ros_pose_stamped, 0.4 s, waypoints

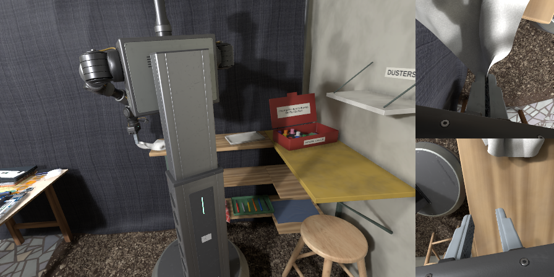R 415 -114 134, 0 0 -100, 95 -30 0, 31. L 573 148 56, 0 0 -100, -91 42 1, 3. Base. Camera -852 238 548, 86 -36 -36, -42 -90 -8
right_pose: {position: {x: 0.4148, y: -0.1142, z: 0.1337}, orientation: {x: -0.807, y: -0.591, z: 0.003, w: 0.000}}
right_gripper: {position: 0.0314}
left_pose: {position: {x: 0.5735, y: 0.1475, z: 0.0558}, orientation: {x: 0.540, y: -0.842, z: -0.003, w: 0.001}}
left_gripper: {position: 0.0026}
base: {forward: 0.0000, left: 0.0000, turn_left: 0.000}

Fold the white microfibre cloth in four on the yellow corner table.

right_pose: {position: {x: 0.4365, y: -0.0762, z: 0.1087}, orientation: {x: -0.770, y: -0.638, z: -0.001, w: -0.001}}
right_gripper: {position: 0.0284}
left_pose: {position: {x: 0.5735, y: 0.1464, z: 0.0560}, orientation: {x: 0.540, y: -0.842, z: -0.003, w: 0.001}}
left_gripper: {position: 0.0016}
base: {forward: 0.0001, left: -0.0002, turn_left: 0.000}
